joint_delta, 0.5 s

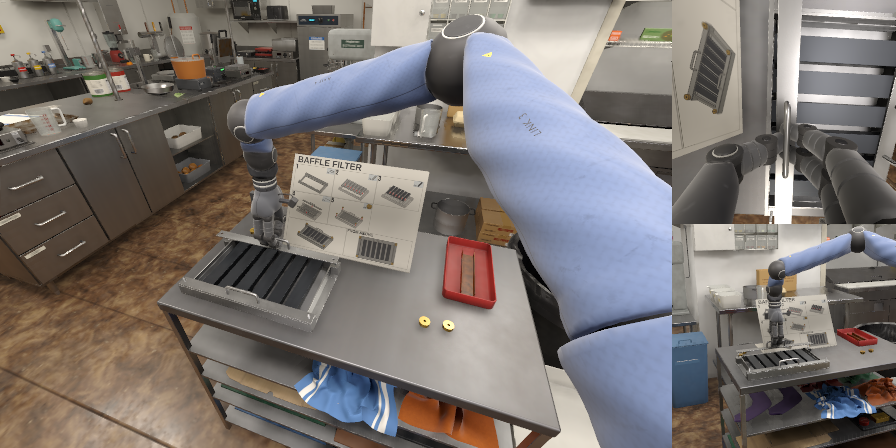R joints 109 9 -116 83 -69 21 12, 839 60 93, 0 0 -100, -88 47 0, 0, tips 0 -5 174, 15 4 176, -15 4 176. Torso joints 652. Head -9 35. Camera 145 -16 634, 80 -12 -58, -15 -99 0

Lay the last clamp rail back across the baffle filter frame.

R495500496480499503494500t500516490i500487493m500486493
